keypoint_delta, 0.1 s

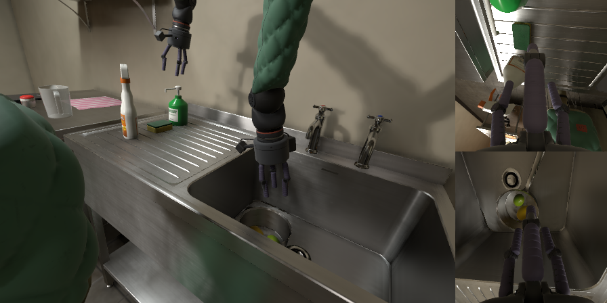R 152 314 483, 24 97 -2, -12 0 -99, 42. L -204 76 907, -18 98 1, 98 18 -8, 73. Camera 610, 3 41 91, 100 -8 0

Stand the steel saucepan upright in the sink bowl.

R500481500499501499499500499 L500500500
